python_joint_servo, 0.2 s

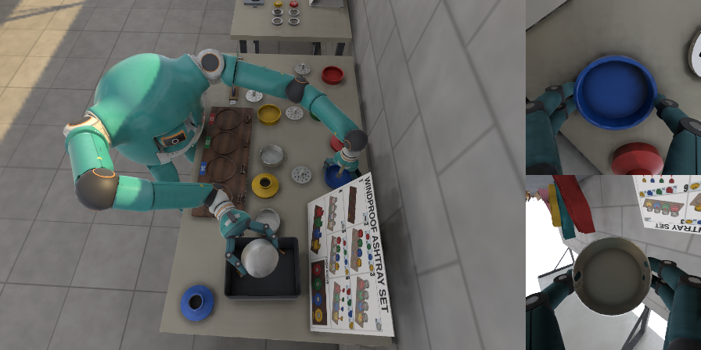R joints 139 41 -126 105 11 -87 44, 694 -87 259, 99 -9 13, 10 100 0, 83, tips 0 -53 145, 12 48 147, -12 47 147. L joints 86 58 -43 57 -108 98 -151, 634 378 24, 0 1 -100, -97 -25 0, 96, tips 0 60 146, 12 -54 146, -12 -53 147. Torso joints 401. Base. Camera 823 -181 992, -36 31 -88, 68 74 -1
right.servo_j([2.426, 0.716, -2.192, 1.839, 0.184, -1.520, 0.775])
right.gripper.move(0.083)
right.move_thumb(0.000, -0.053, 0.145)
right.move_index(0.012, 0.048, 0.147)
right.move_middle(-0.012, 0.047, 0.147)
left.servo_j([1.509, 1.011, -0.747, 1.000, -1.881, 1.708, -2.641])
left.gripper.move(0.096)
left.move_thumb(0.000, 0.060, 0.146)
left.move_index(0.012, -0.054, 0.146)
left.move_middle(-0.012, -0.053, 0.147)
torso.move(0.401)
base.move(0.000, 0.000, 0.000)

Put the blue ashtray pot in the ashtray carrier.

right.servo_j([2.425, 0.716, -2.190, 1.838, 0.185, -1.518, 0.776])
right.gripper.move(0.068)
right.move_thumb(0.000, -0.035, 0.144)
right.move_index(0.012, 0.033, 0.146)
right.move_middle(-0.012, 0.032, 0.146)
left.servo_j([1.509, 1.010, -0.747, 0.998, -1.881, 1.708, -2.643])
left.gripper.move(0.082)
left.move_thumb(0.000, 0.042, 0.147)
left.move_index(0.012, -0.037, 0.146)
left.move_middle(-0.012, -0.040, 0.147)
